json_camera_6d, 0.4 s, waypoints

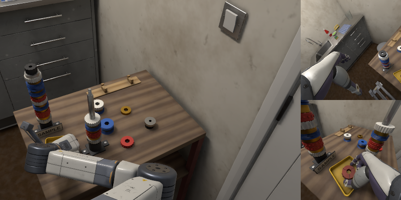R -309 169 969, -41 36 84, 72 -43 54, 34, tips 14 13 125, 15 78 126, 6 45 62, -10 43 56, -22 42 51. L -485 -141 699, -7 73 68, 25 68 -69, 96, tips 15 12 123, 21 -106 124, 4 -106 125, -13 -107 122, -28 -104 102. Base. Camera 828, 7 -73 -68
{"right": {"position": [-0.309, 0.169, 0.969], "rotation": [-0.557, -0.827, 0.084, 0.724, -0.433, 0.538], "gripper": 0.034, "thumb": [0.014, 0.013, 0.125], "index": [0.015, 0.078, 0.126], "middle": [0.006, 0.045, 0.062], "ring": [-0.010, 0.043, 0.056], "little": [-0.022, 0.042, 0.051]}, "left": {"position": [-0.485, -0.141, 0.699], "rotation": [0.965, -0.121, 0.232, 0.251, 0.676, -0.693], "gripper": 0.096, "thumb": [0.015, 0.012, 0.123], "index": [0.021, -0.106, 0.124], "middle": [0.004, -0.106, 0.125], "ring": [-0.013, -0.107, 0.122], "little": [-0.028, -0.104, 0.102]}, "base": [0.000, 0.000, 0.000]}

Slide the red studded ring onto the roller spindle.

{"right": {"position": [-0.299, 0.153, 0.944], "rotation": [-0.556, -0.827, 0.083, 0.724, -0.433, 0.538], "gripper": 0.039, "thumb": [0.014, 0.008, 0.125], "index": [0.015, 0.085, 0.126], "middle": [0.006, 0.043, 0.069], "ring": [-0.010, 0.041, 0.062], "little": [-0.022, 0.041, 0.054]}, "left": {"position": [-0.485, -0.141, 0.699], "rotation": [0.965, -0.121, 0.232, 0.251, 0.676, -0.693], "gripper": 0.096, "thumb": [0.015, 0.012, 0.123], "index": [0.021, -0.106, 0.124], "middle": [0.004, -0.106, 0.125], "ring": [-0.013, -0.107, 0.122], "little": [-0.028, -0.104, 0.102]}, "base": [0.000, 0.000, 0.000]}
